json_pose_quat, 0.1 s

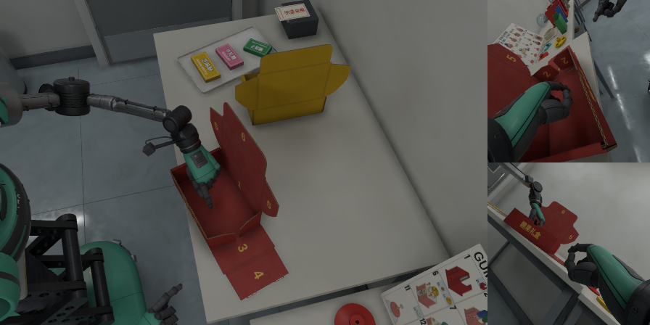R 371 -251 789, 72 35 -61, 53 28 80, 0, tips 32 78 94, 29 110 121, 5 40 64, -10 37 59, -22 38 55. L 530 38 813, 1 -1 -100, -30 95 -1, 0, tips 33 -78 95, 27 -105 123, 6 -40 64, -10 -37 58, -22 -38 55. Base. Camera 450 -545 1842, 18 51 -84, 94 -33 0
{"right": {"position": [0.371, -0.251, 0.789], "rotation": [0.240, 0.467, 0.765, 0.373], "gripper": 0.000, "thumb": [0.032, 0.078, 0.094], "index": [0.029, 0.110, 0.121], "middle": [0.005, 0.040, 0.064], "ring": [-0.010, 0.037, 0.059], "little": [-0.022, 0.038, 0.055]}, "left": {"position": [0.530, 0.038, 0.813], "rotation": [0.002, -0.151, 0.989, -0.004], "gripper": 0.000, "thumb": [0.033, -0.078, 0.095], "index": [0.027, -0.105, 0.123], "middle": [0.006, -0.040, 0.064], "ring": [-0.010, -0.037, 0.058], "little": [-0.022, -0.038, 0.055]}, "base": [0.000, 0.000, 0.000]}

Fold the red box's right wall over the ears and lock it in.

{"right": {"position": [0.402, -0.264, 0.808], "rotation": [0.193, 0.450, 0.810, 0.323], "ring": [-0.010, 0.037, 0.058], "little": [-0.021, 0.037, 0.055]}, "left": {"position": [0.556, 0.047, 0.806], "rotation": [0.002, -0.151, 0.989, -0.002], "thumb": [0.033, -0.078, 0.094], "index": [0.029, -0.109, 0.121], "little": [-0.021, -0.037, 0.055]}, "base": [0.000, 0.000, 0.001]}
